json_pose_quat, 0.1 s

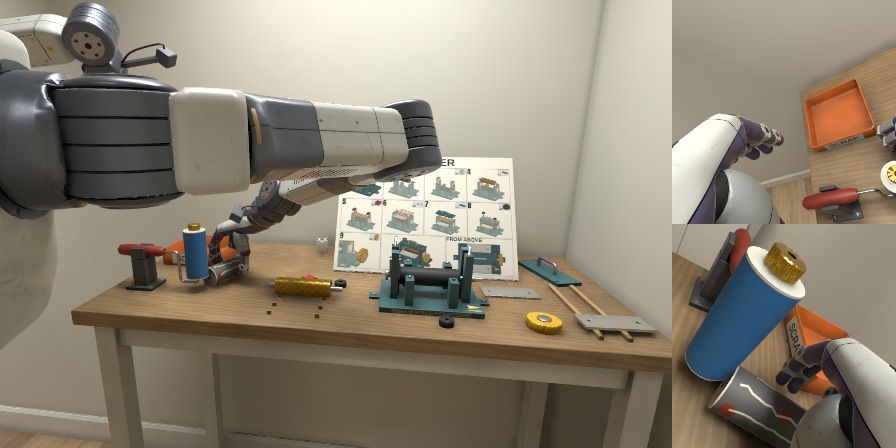R 567 -246 33, 13 16 -98, 63 75 21, 58, tips 15 10 125, 24 83 125, 7 84 126, -10 40 66, -21 39 59. L 512 -97 276, 0 0 -100, -100 0 0, 96, tips 15 12 123, 21 -106 124, 4 -106 125, -13 -107 122, -28 -104 102. Base. Camera -299 -344 335, 96 -16 -24, -16 -99 1
{"right": {"position": [0.567, -0.246, 0.033], "rotation": [0.036, 0.338, 0.935, 0.097], "gripper": 0.058, "thumb": [0.015, 0.010, 0.125], "index": [0.024, 0.083, 0.125], "middle": [0.007, 0.084, 0.126], "ring": [-0.010, 0.040, 0.066], "little": [-0.021, 0.039, 0.059]}, "left": {"position": [0.512, -0.097, 0.276], "rotation": [0.000, -0.707, 0.707, 0.000], "gripper": 0.096, "thumb": [0.015, 0.012, 0.123], "index": [0.021, -0.106, 0.124], "middle": [0.004, -0.106, 0.125], "ring": [-0.013, -0.107, 0.122], "little": [-0.028, -0.104, 0.102]}, "base": [0.000, 0.000, 0.000]}

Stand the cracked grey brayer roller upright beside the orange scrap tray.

{"right": {"position": [0.567, -0.246, 0.029], "index": [0.024, 0.084, 0.125]}}
